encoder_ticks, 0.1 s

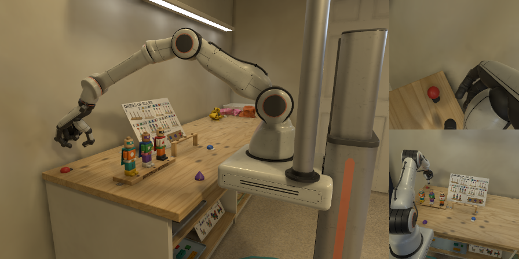R joints -15 50 66 -16 34 -20, 839 190 104, 3 -23 -97, 89 45 -8, 28, tips 24 32 155, 23 101 157, 9 62 106, -14 57 94, -30 55 85. Torso joints 491. Base. Camera -113 870 415, 47 -86 -21, -88 -48 0
1883,2615,2801,1867,2441,1815,28,24,32,155,23,101,157,9,62,106,-14,57,94,-30,55,85,491,0,0,2048

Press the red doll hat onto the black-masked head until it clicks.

1879,2667,2747,1921,2410,1770,28,24,32,155,23,102,157,9,62,106,-14,58,94,-29,56,84,491,0,0,2048
